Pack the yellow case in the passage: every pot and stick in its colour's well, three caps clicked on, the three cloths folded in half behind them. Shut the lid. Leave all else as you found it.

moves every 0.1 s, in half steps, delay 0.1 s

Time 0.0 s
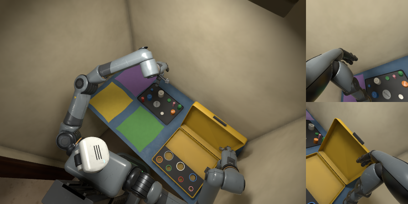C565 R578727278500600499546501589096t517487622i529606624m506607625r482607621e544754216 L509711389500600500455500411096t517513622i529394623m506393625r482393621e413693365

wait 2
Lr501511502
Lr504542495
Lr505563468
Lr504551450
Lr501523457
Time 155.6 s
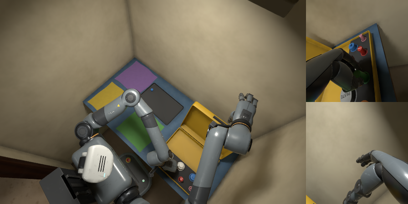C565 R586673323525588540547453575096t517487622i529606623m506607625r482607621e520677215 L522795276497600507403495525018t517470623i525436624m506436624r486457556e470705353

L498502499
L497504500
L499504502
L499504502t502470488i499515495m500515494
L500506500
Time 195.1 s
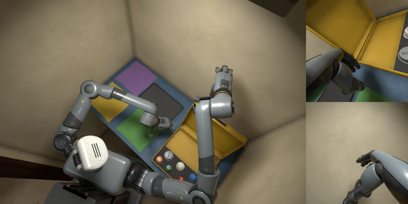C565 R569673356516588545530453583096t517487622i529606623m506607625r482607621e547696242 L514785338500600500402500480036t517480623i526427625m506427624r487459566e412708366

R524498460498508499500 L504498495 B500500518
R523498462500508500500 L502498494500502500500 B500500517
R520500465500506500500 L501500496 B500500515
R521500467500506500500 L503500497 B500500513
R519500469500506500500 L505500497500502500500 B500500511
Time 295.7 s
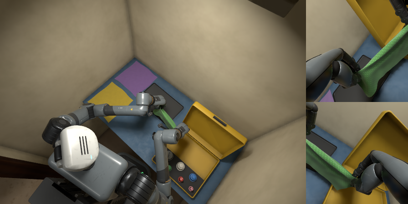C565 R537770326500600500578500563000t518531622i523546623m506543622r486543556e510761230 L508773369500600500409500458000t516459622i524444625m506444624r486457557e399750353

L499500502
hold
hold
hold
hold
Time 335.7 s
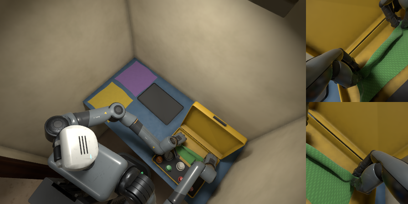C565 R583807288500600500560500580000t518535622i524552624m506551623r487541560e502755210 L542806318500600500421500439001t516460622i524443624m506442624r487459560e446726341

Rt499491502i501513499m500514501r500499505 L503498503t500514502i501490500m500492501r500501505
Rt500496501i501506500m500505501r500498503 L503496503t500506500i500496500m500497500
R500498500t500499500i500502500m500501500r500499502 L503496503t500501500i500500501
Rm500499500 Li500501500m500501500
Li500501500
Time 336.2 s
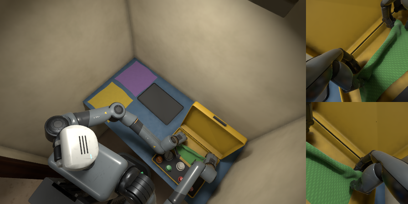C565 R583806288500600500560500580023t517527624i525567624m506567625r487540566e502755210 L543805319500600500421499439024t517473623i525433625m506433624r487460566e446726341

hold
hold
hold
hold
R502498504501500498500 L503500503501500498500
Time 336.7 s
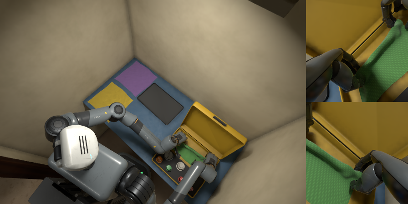C565 R583806288500600500560500580022t517527623i525566624m506566624r487540567e502755210 L543805319500600500421499439022t517473624i525434625m506434625r487460566e446726341

R505498507503500497500 L506500508503500497500
R506498508504500498500 L509500511503500497500
R509498508505500497500 L509500511503500497500
R509496508507500495500 L511500512503500497500
R506496508505500497500 L511500512502500494500e506494500
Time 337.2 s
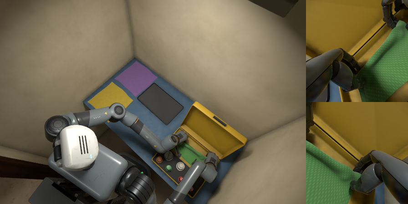C565 R585806290503600503560496580022t517527623i525566624m506566624r487540567e502755211 L545805321502600502421503439022t517473624i525434625m506434625r487460566e446726341

R506492508504500495500 L511500512502500494500e506494500
R508490507504500495500 L511498512504500495500e503498497
R505488507 L511496512503500497500
R503488505 L509494511503500497500
R502486504 L508490509503500497500
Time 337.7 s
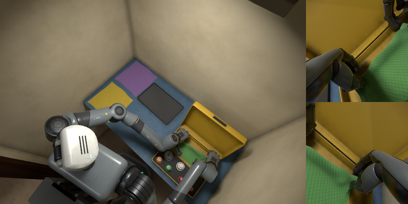C565 R587803292505600507560491580022t517527623i525566624m506566624r487540567e502756212 L548804325506600504421507439022t517473624i525434625m506434625r487460566e447725340

R502486501 L506486505
R500486500 L503484505
R500486500 L502484504
R499486502 L502482501
R500486503 L500482500
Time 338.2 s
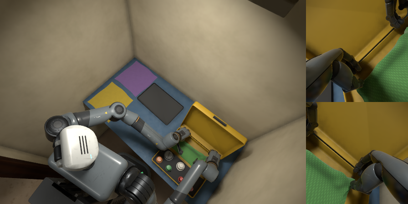C565 R587800292505600507560491580022t517527623i525566624m506566624r487540567e503755212 L550801326507600505421509439022t517473624i525434625m506434625r487460566e447724341

R502486501 L500482500
R500486500 L500482503
R500486500 L502482501
R500486500 L502484501
R500488503 L500486500
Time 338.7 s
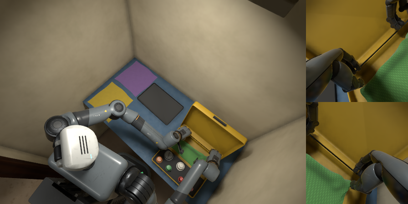C565 R587796292505600507560491579022t517527623i525566624m506566624r487540567e504754211 L550796326507600505421509439022t517473624i525434625m506434625r487460566e447721343

R500490503 L500488500
L500492500
hold
hold
hold
R497500497t500505500i500496500m500496500 L498500499t500495500i500505500m500505500
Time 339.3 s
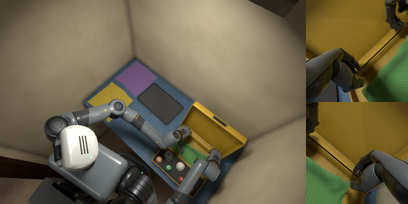C565 R588795293505600507560491579022t517527623i525566624m506566624r487540567e505754211 L550794326507600505421509439022t517473624i525434625m506434625r487460566e447721344

R493500496501500498500 L497502495501502498500
R488502492504498498500i500495500m500495500 L494502489503502497500t500495500i499505500m500505500
R482504490505496497500t500504500i500495500m500495500 L490502484502502494500t500495500i499506500m500505500e498498506
R479504487505496497500t500504500i500495500m500496500 L487504481502502494500t500496500
R479504487505496497500t500502500i500498500m500499500 L487504481504502495500t500496499i500503499m500502499
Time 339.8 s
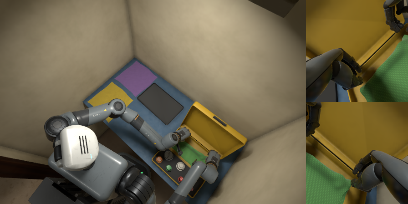C565 R584795291507599510558488580009t517534624i525559625m506559624r487540567e500754208 L548794323510599507421513441007t517466624i524442625m506442625r487460566e447721345

R481504488505494497500t500507498i500496499m500497499r500500499 L489506479504502495500t501489497i500506498m500505498r500499498
R479506487505494497500t500501500i500499500m500498500r500500499 L489506479502504494500t500499500i500499500m500501500r500500501
R479508487507496495500t500504499i500498499m500498499 L489506479504504493500i500499501r500500501
R481508488505496494500t501510497i500495498m500495498r500500497 L489508482505504494500m500498501e491518498
R484512488504496495500t500499500i500500501m500500501r500500501 L489512482504502495500e487526494
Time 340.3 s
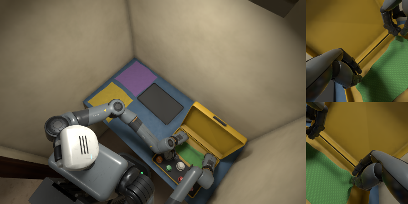C565 R579797288511598516554481582000t517541622i524555623m506555623r487540565e493752203 L546796318516598511420519444003t517463623i524443625m506444624r487460567e445724345

R485514490504496498500t500503499i500499500m500499500r500500499 L491514486503502497500e488526492
R488518492t500494502i500502501m500503501r500500502 L494518489e491524489
R490522494 L495520490e492524488
R494524495m500502501 L497520495e492524488
R495522496 L497520497e491522489
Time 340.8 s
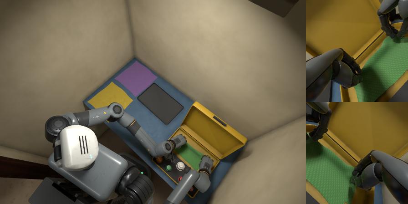C565 R576801286511598518552479583003t517537623i524557625m506557624r487540566e490751201 L544800315517598512419521445003t517463623i524443625m506443624r487460567e443729343

R497520497 L497520497e491522489
R497520497 L497518497e491520489
R498516499 L498514499e491518489
R500508500 L498510499e492516491
R500504500
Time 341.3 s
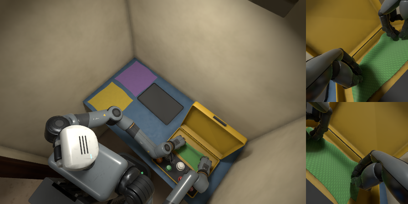C565 R576806285511598518552479583004t517536624i524557625m506557625r487540567e490752202 L543805315517598512419521445003t517463623i524443625m506443624r487460567e440735339

hold
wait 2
L502500501
R503500503 L502500504
R505500507 L505500507
R508500509 L508500509
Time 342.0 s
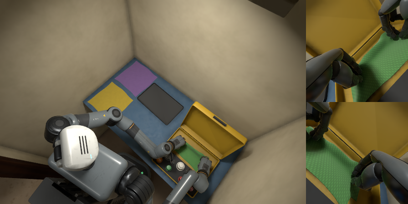C565 R576807285511598518552479583004t517536624i524557625m506557625r487540567e490752203 L543806315517598512419521445003t517463623i524443625m506443624r487460567e440736339

R509500511 L511500509
R511498509 L511500512
R509498511 L511500512
R509500511 L511500512
R511500512 L509500511
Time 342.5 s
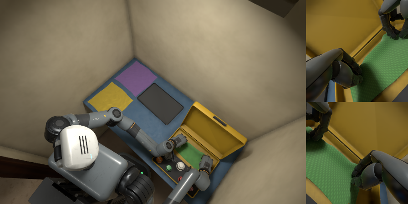C565 R578807288511598518552479583004t517536624i524557625m506557625r487540567e493753205 L546806318517598512419520445003t517463623i524443625m506443624r487460567e441735338

R511500512 L511500512
R509500511 L512500511
R509500511 L511498509
R509498511 L509498511
R509500511 L511500512
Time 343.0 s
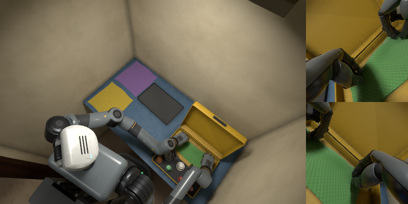C565 R581807291511598518552479583004t517536624i524557625m506557625r487540567e496755207 L549806321517598512419520445003t517463623i524443625m506443624r487460567e442735337

R509500511 L509502514
R509500511 L509500511
R511500509 L509500511
R509500508 L511500509
R506500508 L506500508i500499500
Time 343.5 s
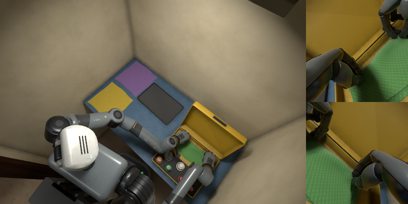C565 R584807294511598518552479583004t517536624i524557625m506557625r487540567e499755210 L552806324517598512419520445003t517463623i524443625m506443624r487460567e444734335

R503500505 L503500505
L502500504
R502500501
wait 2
Rm500502501
hold
Rm500503501
L500502503
hold
Rm500503501
Rm500503501
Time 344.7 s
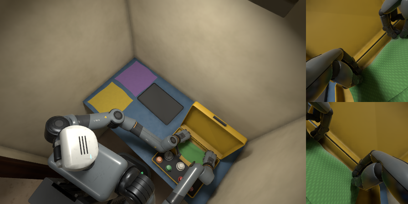C565 R585807294511598518552479583004t517536624i524557625m506556624r487540567e499756210 L553806325517598512419521445004t517464624i524442625m506443624r487460567e444734335

Lm500499501
R500496500m500504501 L500496503
R500486500 L499486502
R498472499m500503501 L497472500t499500500e498486520
R496458499m500501501 L494456498e499480528
R489450498499500502500m500498500 L486448501499498502500t500500501e494472540
R478448504496500502500m500497499 L471448509497498503500t501500500e492462554
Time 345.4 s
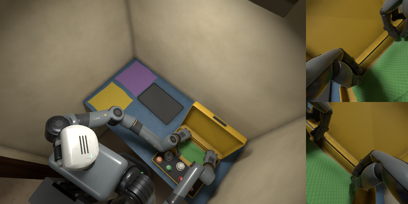C565 R584801294511598518552479583006t517536624i524557625m506560625r487540567e499755209 L552800325517598512419521445004t516464623i524442625m506443625r487460567e443731339

R467452511495500503500 L459456517496496505500e481466558
R459458517492502506500 L452466524495496509500e472478553
R453466523491502508500 L448474529494496510500e465484549
R451474529492502506500e490512515 L445480532495496509500m500500499e461488548
R450482530493500505500e487514518 L444484533495494506500e458490545
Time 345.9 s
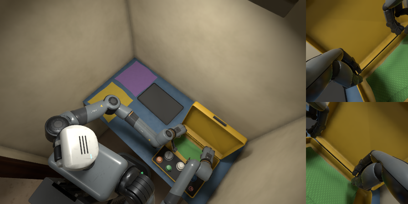C565 R574789298507599511554487583004t517536624i524557625m506557625r487540567e497755209 L540789331511599508420514441004t517464624i524442625m506443625r487460567e435724356

R447490533495500503500 L444490533496496507500
R448494535495500503500 L446494535498496506500
R450498536 L446498538499496504500e450506530
R451498537497498503500 L447500539499498504500
R450500539 L446502540499498504500
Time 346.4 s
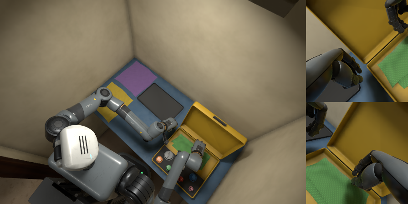C565 R562787306505600507555491583004t517536624i524557625m506557625r487540567e494758212 L526787339507600506422509438004t517464624i524442625m506443624r487460567e425723364

R449502537496500502500 L447502539499498504500
R449502537 L446502538499496504500
R451502537499498502500 L447500539499496504500e453486523
R451502537497498503500 L447502539499498504500
R450502536 L447502539499498504500
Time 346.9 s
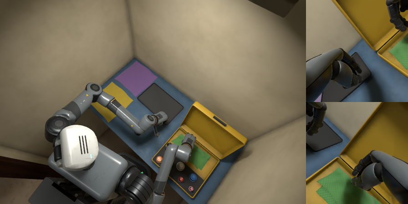C565 R548787316504600505554494584004t517536624i524557625m506557625r487540567e490761218 L512787350504600505424506436004t517464624i524442625m506443624r487460567e411722371

R449500537499500502500 L447502539499498504500
R449502537496500502500 L447502539499498504500e451482516
R451502537 L447502539499496504500
R451502537497498503500 L447502539
R451500537e504506522 L449502537500498503500
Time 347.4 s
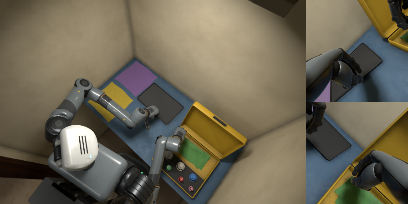C565 R533787327502600502554497584004t517536624i524557625m506557625r487540567e487765227 L496787361500600504425503434004t517464624i524442625m506443624r487460567e394718376

R451500537499500502500e515504519 L449502537500498506500
R455502533499500502500e515504519 L451500534
R462502528497498503500e507504519 L459500528500498503500
R473502519e501504517 L472502520499498502500
R484500512 L484500512499498502500
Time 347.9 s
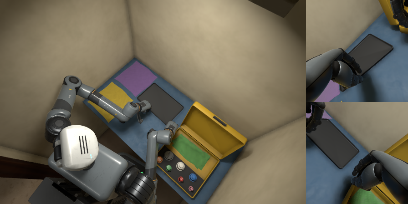C565 R522787336500600500553500585004t517536624i524557625m506557625r487540567e490766232 L484788370497600504426501433004t517464624i524442625m506443624r487460567e382713377

hold
R500498500500500500500
hold
hold
hold
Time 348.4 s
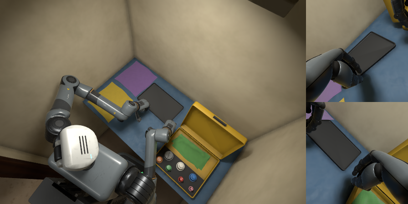C565 R521787336500600500553500585004t517536624i524557625m506557625r487540567e489766232 L482788371497600504426500432004t517464624i524442625m506443624r487460567e382713377

R504500495t500497500i500503500m500503500
R511500491501502498500t500492500i501509500m500509500 L500500500
R519502482t500487500i501514500m500514500
R527502476504502498500t500484500i502517500m500516500 L500500500
R536500468505502497500t500482500i502517500m500517500
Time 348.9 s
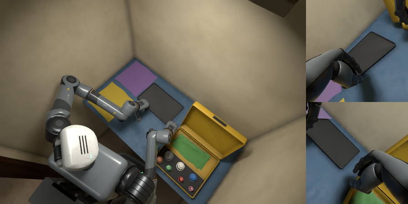C565 R524788333501600502554498584030t517524624i526571625m506571625r487540567e489765229 L482788371497600504426500432004t517464624i524442625m506443624r487460567e382713377

R541500462504504495500
R547500459504504495500
R550502456505504497500
R550502456505504497500
R550502456507504495500
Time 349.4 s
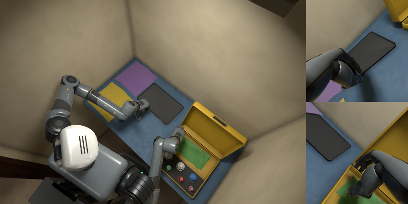C565 R537788322504600506557493582054t517511624i527582625m506582625r487540567e489761218 L482788371497600503426500432004t517464624i524442625m506443624r487460567e382713377

R550500456507504495500
R550500456504504495500
R551500457504504495500
R551502457505504497500
R550502456507504495500
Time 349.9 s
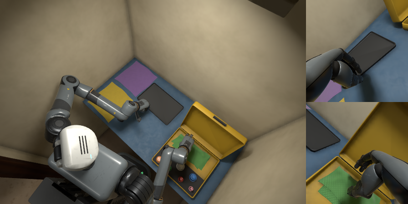C565 R550788311508599511559486580054t517511624i527582625m506582625r487540567e489757209 L482788371497600503426500432004t517464624i524442625m506443624r487460567e382713377

R551502454507506495500
R551502454505506494500
R550502456505504494500
R548508457
R547516456504502498500
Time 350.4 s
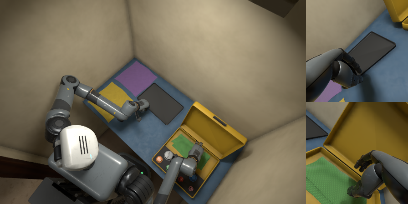C565 R564789299513598515561480577054t517511624i527582625m506582625r487540567e490752202 L482788371497600504426500432004t517464624i524442625m506443624r487460567e382713377

R545524457
R541530459
R537536464
R529540470
R520540480
